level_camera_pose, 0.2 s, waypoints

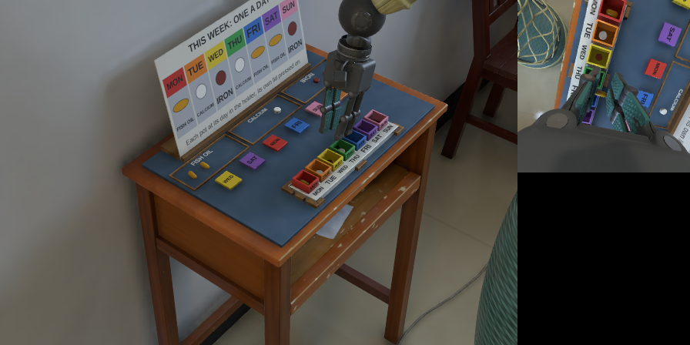R 141 1054 1325, -17 97 -20, -78 0 63, 21. Camera 1929, -1 66 75, 100 1 0
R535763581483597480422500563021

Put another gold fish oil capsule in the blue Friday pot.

R542767582484597480422500563018
